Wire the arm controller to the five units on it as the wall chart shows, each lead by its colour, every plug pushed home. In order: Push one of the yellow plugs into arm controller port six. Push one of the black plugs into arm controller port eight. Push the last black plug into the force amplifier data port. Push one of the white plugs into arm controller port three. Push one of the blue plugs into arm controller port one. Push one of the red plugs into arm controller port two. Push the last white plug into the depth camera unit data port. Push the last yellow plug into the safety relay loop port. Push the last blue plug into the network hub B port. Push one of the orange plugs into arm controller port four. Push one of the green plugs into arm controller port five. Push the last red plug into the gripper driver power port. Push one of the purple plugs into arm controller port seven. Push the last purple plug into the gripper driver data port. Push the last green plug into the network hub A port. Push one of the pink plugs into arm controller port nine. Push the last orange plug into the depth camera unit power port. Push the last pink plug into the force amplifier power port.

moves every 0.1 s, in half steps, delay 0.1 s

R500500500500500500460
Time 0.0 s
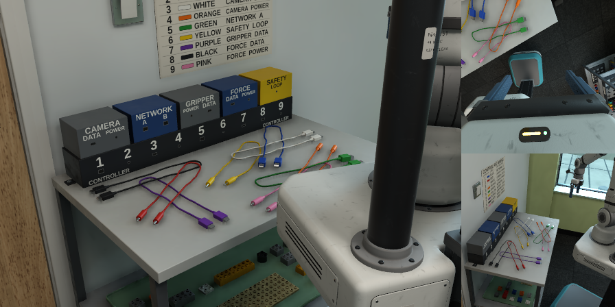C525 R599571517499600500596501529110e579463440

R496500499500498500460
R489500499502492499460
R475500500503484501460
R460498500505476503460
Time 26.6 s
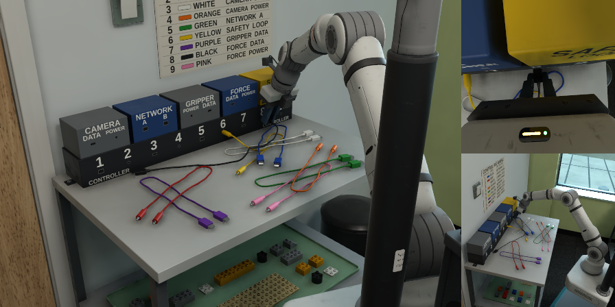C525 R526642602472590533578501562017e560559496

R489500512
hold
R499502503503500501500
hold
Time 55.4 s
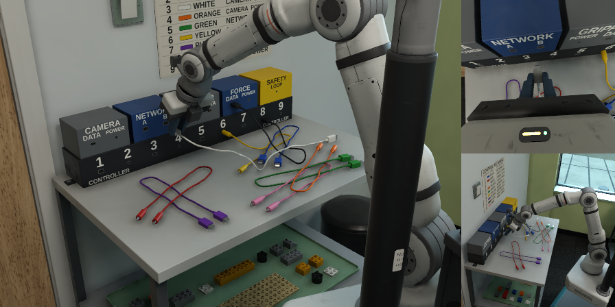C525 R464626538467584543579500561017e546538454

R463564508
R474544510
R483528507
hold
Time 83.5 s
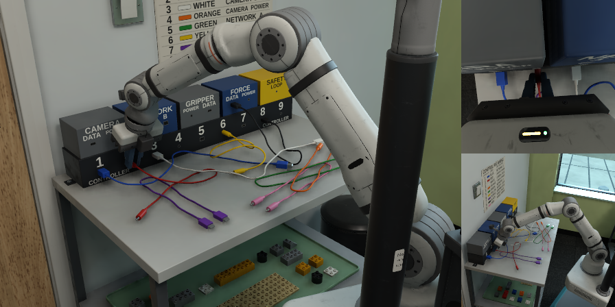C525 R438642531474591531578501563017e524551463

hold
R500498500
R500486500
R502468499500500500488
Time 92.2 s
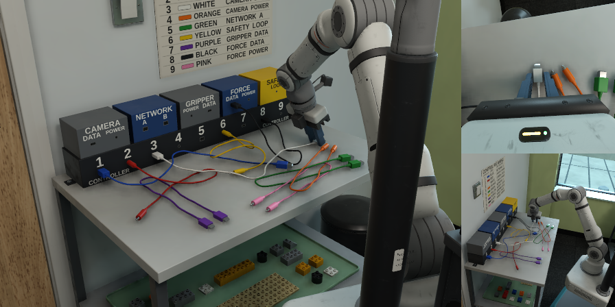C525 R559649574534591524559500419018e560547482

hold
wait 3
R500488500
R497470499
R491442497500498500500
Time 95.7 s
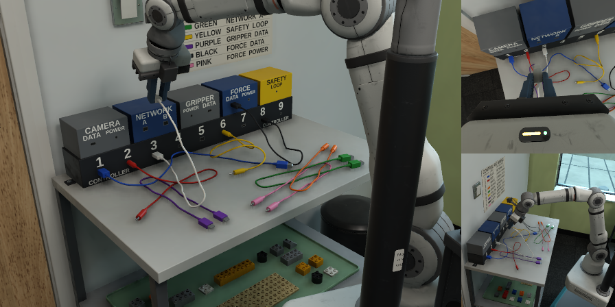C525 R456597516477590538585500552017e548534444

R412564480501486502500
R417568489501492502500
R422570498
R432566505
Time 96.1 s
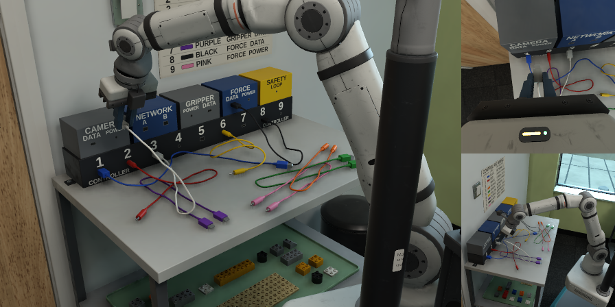C525 R435613512473590535579500561017e531543449

R446552509
R464534507
R478522505
R490510503
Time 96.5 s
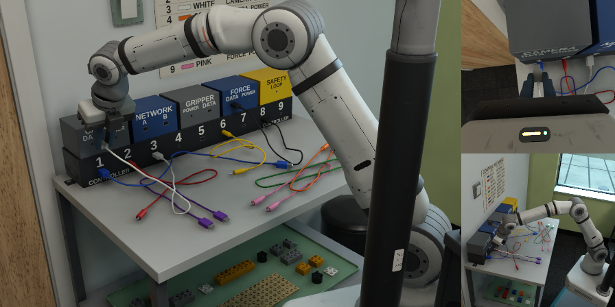C525 R425623513473590535579501561017e522548452

hold
hold
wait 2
R500500500
R497500503500498500500
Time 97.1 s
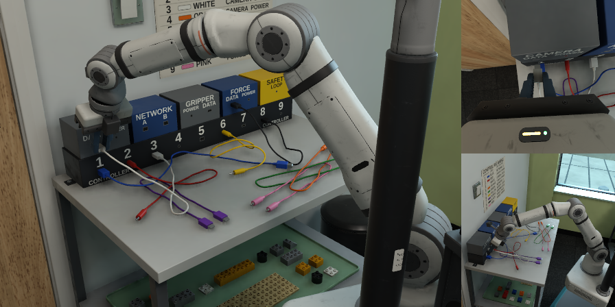C525 R424624514473590535579501561017e522549453

R495500506
R494500508
R494500506
R494500506
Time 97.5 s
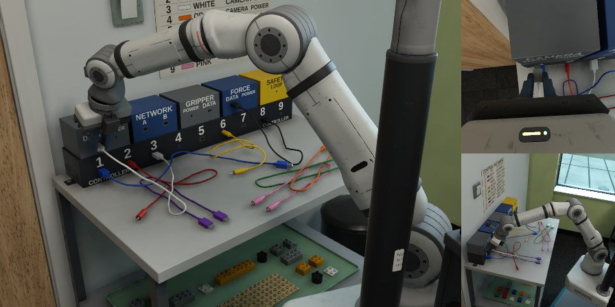C525 R423624515472590534579501561017e521549453

R494500508
R494498508
R492500509
R493500511
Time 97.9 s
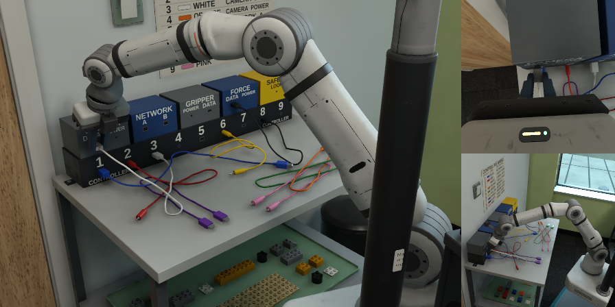C525 R422624516473590534579501561017e520551454

R491500511
R490500514
R488500514
hold
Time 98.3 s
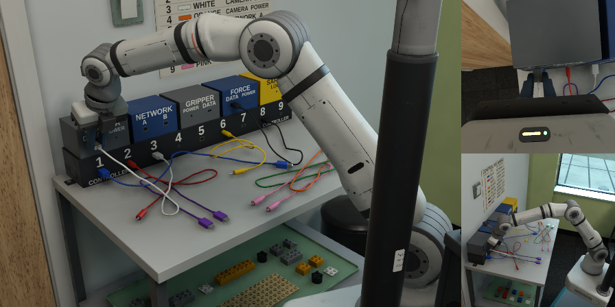C525 R421624517473590534579501561017e519552455

R493500511
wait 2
R495500506503500501500
R498500501500500500515
R500500500500500500511
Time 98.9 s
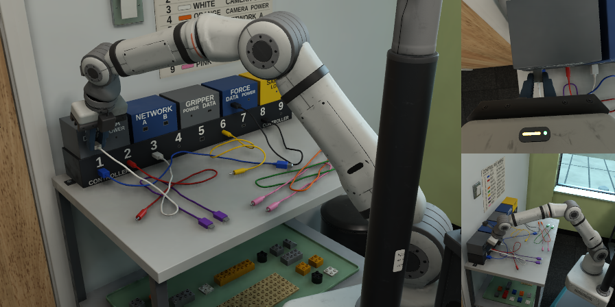C525 R421624517474590533579500562017e518552456

hold
hold
R500496500
R500486500
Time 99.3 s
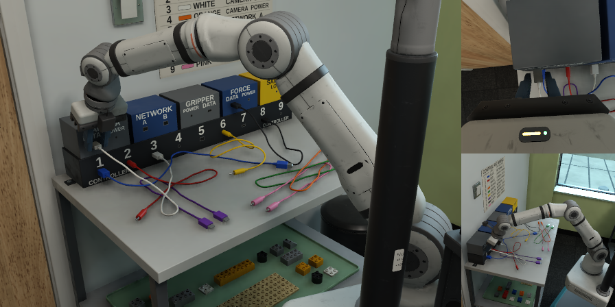C525 R421624517474591533579500562028e518552456

R502472499500500500494
R506446498500498500500
R512424498500496500500
R526412496500490500500
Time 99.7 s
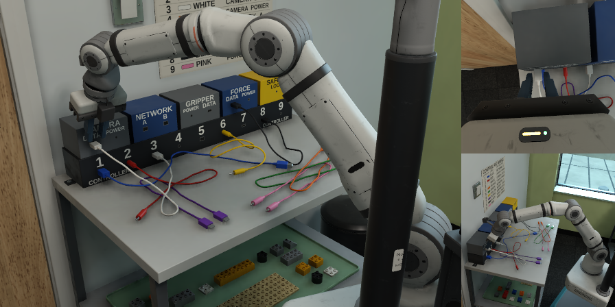C525 R422616517473590533578500562022e520551455

R542416495500484500500
R565432492500476500500
R579452492500468500500
R586474494500464500500
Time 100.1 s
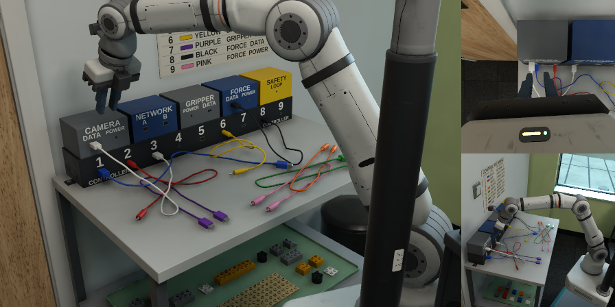C525 R434599516467590528566500575022e534541451

R587492497500464500500
R588508499499464498500
R587516502499462498500
R583524503499462498500
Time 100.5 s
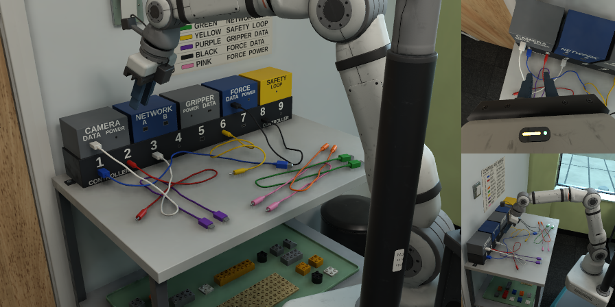C525 R453599515461590519544500590022e549535447

R580532506500462500500
R578538509500462500500
R579540511499462498500
R576544514499462498500
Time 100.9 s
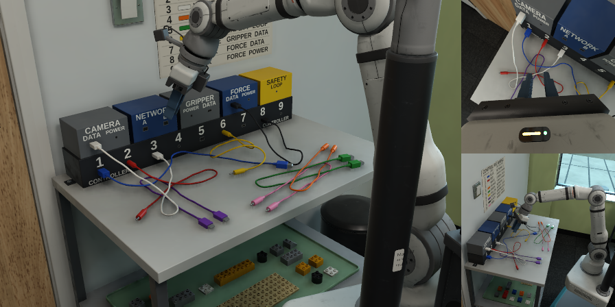C525 R467606517457590509522500598022e555533446

R574548514499462498500
R573554517500462500500
R571556519502462499500
R568558522502462499500
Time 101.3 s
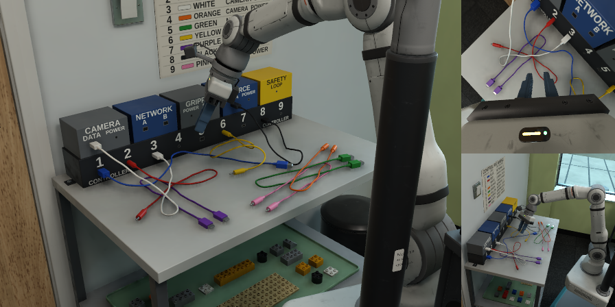C525 R485617521456590496491500600022e559533450

R565560526499462498500
R563564526499464498500
R560564529501464497500
R550558526502468499500
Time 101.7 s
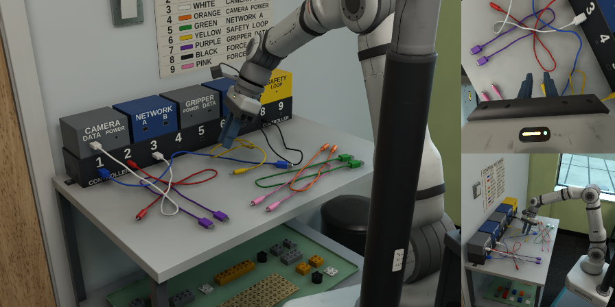C525 R498630526459590485465500594022e559536460

R539550523500474500500
R526536517500484500500
R516524510501490497500
R506512505
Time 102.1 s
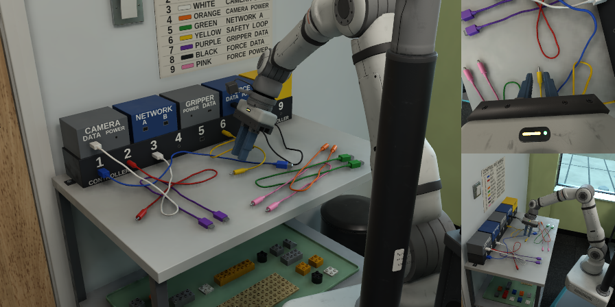C525 R504639530462590480453500588022e558539467

hold
hold
hold
R500508500
R500520500
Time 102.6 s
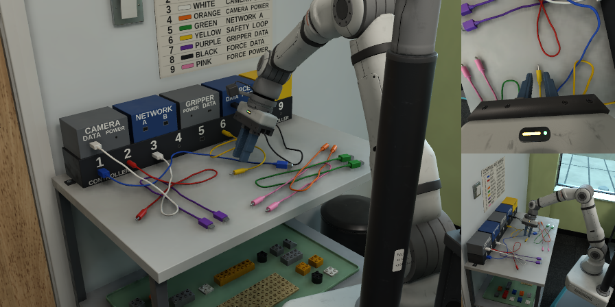C525 R504640530463591480452500588022e558540467

R499530503
R499530503
R500526500
R500522500
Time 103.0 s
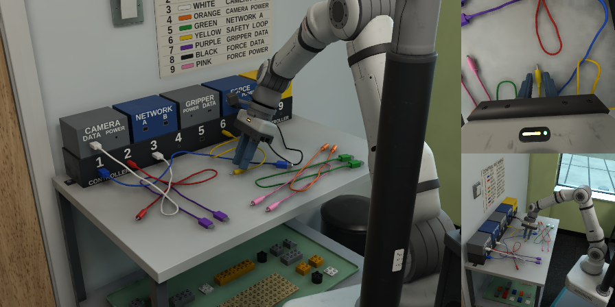C525 R504645531463591480452500588022e557541470

R500514500
R500510500
hold
hold
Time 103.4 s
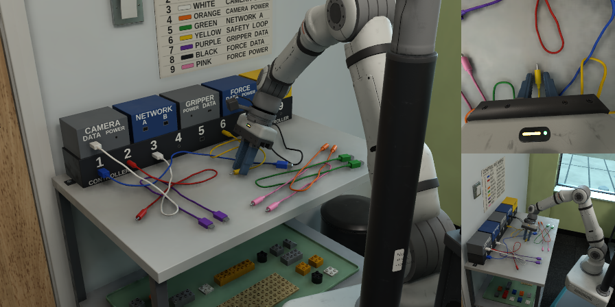C525 R504648531463591480452500588022e556542471

R500500500498500501478
hold
hold
hold
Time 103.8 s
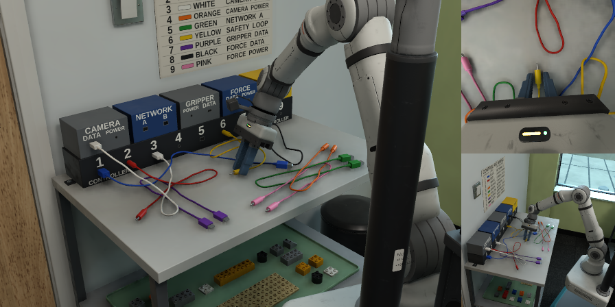C525 R504648531462590479452500588016e556542472

hold
hold
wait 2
R500486500
R503470501
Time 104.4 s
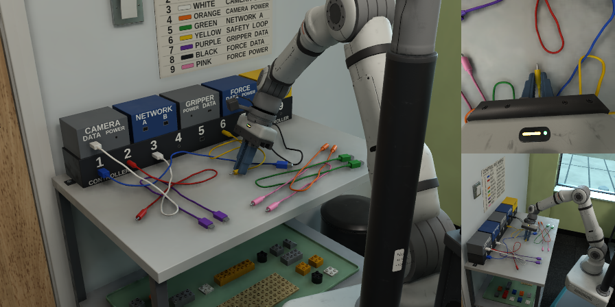C525 R504648531462590479452500588011e556542472

R509444508500504500500
R518424517500508500500
R527410525500516500500
R531404532501524502500
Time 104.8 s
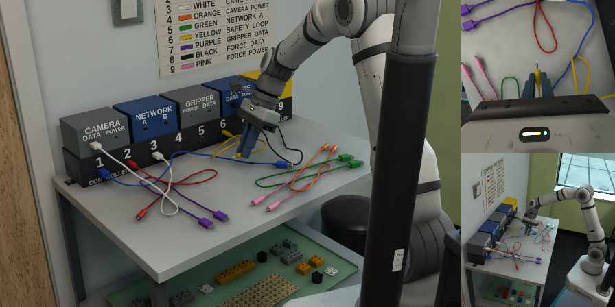C525 R507633534461590482458500591011e560539466

R536406533501532502500
R535412531498536501500
R532422530498538501500
R532430534500538500500
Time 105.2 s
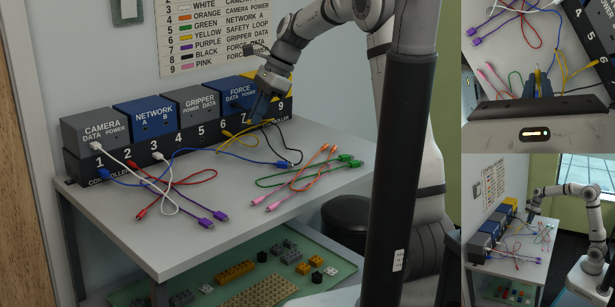C525 R514614541457590492481500598011e565535460

R532438536500536500500
R534446540500536500500
R535456545500538500500
R537462549500538500500
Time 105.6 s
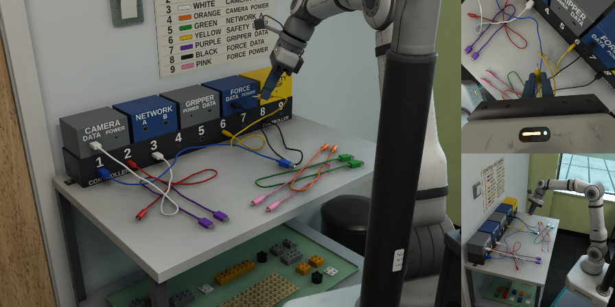C525 R521603549456590503508501600011e568534457

R536470554502538499500
R537478556502538499500
R535486558500538500500
R536492562500538500500
